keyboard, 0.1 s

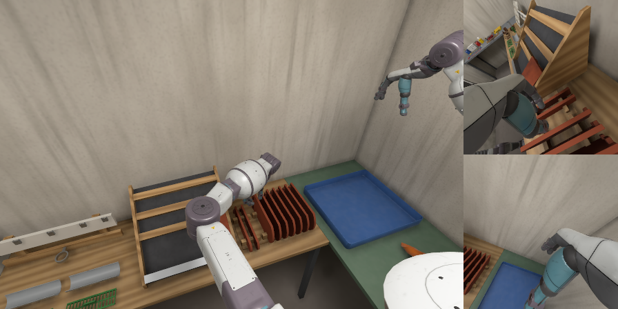R 605 418 834, 0 100 0, -13 0 99, 119, tips 21 -14 152, 30 130 154, 6 130 155. L 77 936 823, 23 97 6, 93 -23 29, 29, tips 21 -34 153, 30 -83 154, 6 -82 154. Base. Camera 1182, -3 61 79, 100 5 0

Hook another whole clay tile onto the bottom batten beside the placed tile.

L> d7 f19 w2
